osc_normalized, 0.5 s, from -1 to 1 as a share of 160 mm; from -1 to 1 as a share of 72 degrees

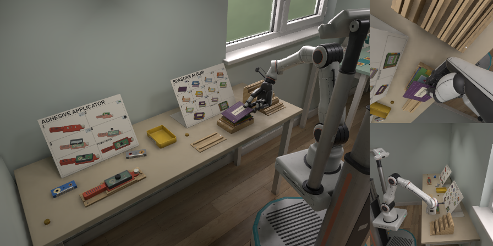R 529 170 96, -21 93 -29, 0 -30 -95, 0, tips 20 57 176, 37 71 178, 10 78 178, -14 61 79, -31 59 72. Base. Camera -716 944 924, 80 -25 -54, -32 -95 -4

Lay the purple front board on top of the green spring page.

[0.010, -0.003, 0.003, -0.010, 0.050, -0.007, 1.00, 0.000, 0.000, 0.000, 0.000, 0.000, 0.000, 0.000, 0.000, 0.000, 0.000, 0.000, 0.000, 0.000, 0.000, 0.000, 0.000, 0.000, 0.000]
